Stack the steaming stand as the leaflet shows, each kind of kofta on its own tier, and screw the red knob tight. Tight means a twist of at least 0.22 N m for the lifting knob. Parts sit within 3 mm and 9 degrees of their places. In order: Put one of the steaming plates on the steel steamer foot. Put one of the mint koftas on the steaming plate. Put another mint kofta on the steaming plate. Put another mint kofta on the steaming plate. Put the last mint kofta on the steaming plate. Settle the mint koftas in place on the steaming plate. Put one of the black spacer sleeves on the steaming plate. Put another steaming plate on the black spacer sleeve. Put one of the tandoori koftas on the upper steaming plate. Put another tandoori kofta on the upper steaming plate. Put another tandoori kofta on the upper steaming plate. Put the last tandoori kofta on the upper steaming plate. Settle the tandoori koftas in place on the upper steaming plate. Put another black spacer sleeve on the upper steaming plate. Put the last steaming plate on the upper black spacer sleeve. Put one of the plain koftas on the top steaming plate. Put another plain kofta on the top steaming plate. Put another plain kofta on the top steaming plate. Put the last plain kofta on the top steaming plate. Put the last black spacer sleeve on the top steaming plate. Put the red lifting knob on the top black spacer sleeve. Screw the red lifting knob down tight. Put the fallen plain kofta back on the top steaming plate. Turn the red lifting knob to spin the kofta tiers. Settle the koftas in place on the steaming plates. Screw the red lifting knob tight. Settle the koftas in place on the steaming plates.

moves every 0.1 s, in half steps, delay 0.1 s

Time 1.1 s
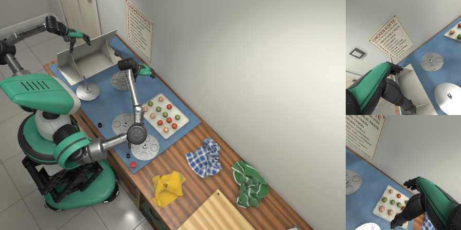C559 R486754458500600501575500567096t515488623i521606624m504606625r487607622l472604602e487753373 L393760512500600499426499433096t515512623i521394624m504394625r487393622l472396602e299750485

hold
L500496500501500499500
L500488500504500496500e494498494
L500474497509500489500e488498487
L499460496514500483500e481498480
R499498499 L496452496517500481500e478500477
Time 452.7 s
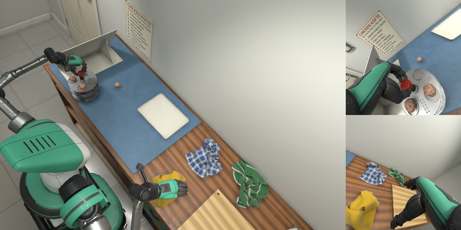C559 R529761311523597507593476528096t515488623i521606624m504606625r487607622l472604602e486768231 L393784484501600501428501430025t518473624i524433625m506433625r490457556l478458551e312749412

L500502500499506501500
L500502500499510501500t498471489
L500500500500514500500
L500500500500514500500
hold
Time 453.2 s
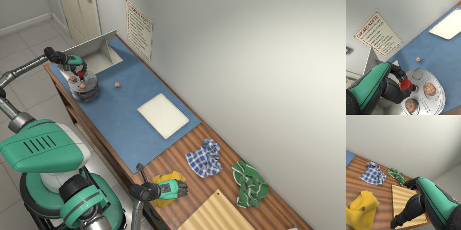C559 R529761311523597507593476528096t515488623i521606624m504606625r487607622l472604602e486768231 L393784484500600501425501434025t519473624i524433625m506433625r490457556l478458551e312750413

hold
Lt495471489
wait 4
L500502500t494471489
hold
hold
L500502500500506500500t493471489
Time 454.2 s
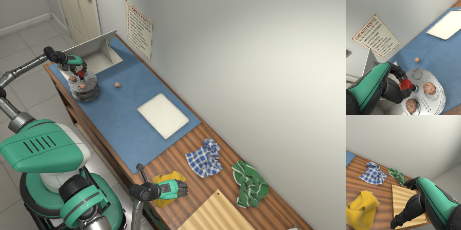C559 R529761311523597507593476528096t515488623i521606624m504606625r487607622l472604602e486768231 L393784484500600501423501437025t519473624i524433625m506433625r490457556l478458551e312751413

L500502500500512500500
L500502500500514500500
L500502500500514500500t492471489
L500502500500510500500
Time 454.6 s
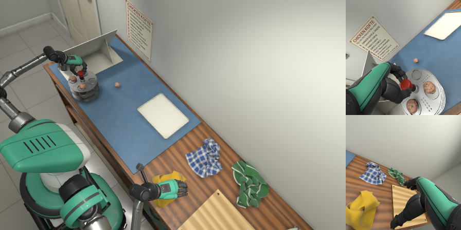C559 R529761311523597507593476528096t515488623i521606624m504606625r487607622l472604602e486768231 L393784484500600501419501441025t520473624i524433625m505433625r490457556l478458551e312752414

hold
Lt490471489
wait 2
L500502500499498501500t488475491i498512497m501512496
L500502500499492501500t488478492i498511497m501510496
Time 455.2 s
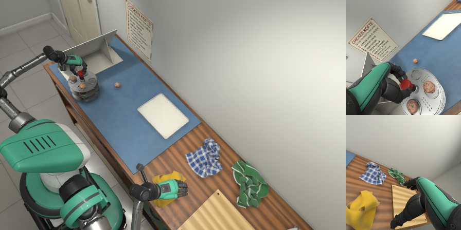C559 R529761311523597507593476528096t515488623i521606624m504606625r487607622l472604602e486768231 L393784484501600501418501443025t519473624i524433625m505433625r490457556l478458551e312752414

L500502500500486500500t488480493i499510497
L500502500500482500500t490481494m502509497
L500502500500480500500t491482494i499509498
L500502500500480500500t492483494i499508498m501509497e502480490
